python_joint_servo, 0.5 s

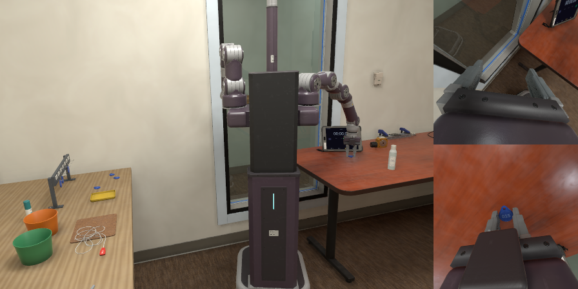R joints 45 89 17 38 -1 36 149, 407 -532 54, -1 0 -100, 23 97 0, 31. L joints 13 -2 73 94 118 38 14, 441 155 319, 58 -41 -70, -61 -79 -4, 94. Torso joints 869. Base. Camera -1585 94 710, 95 12 -27, 11 -99 -5
right.servo_j([0.777, 1.554, 0.295, 0.669, -0.013, 0.630, 2.606])
right.gripper.move(0.031)
left.servo_j([0.233, -0.036, 1.281, 1.648, 2.062, 0.657, 0.246])
left.gripper.move(0.094)
torso.move(0.869)
base.move(0.000, 0.000, 0.000)

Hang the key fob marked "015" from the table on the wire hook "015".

right.servo_j([0.777, 1.475, 0.325, 0.726, -0.014, 0.628, 2.607])
right.gripper.move(0.027)
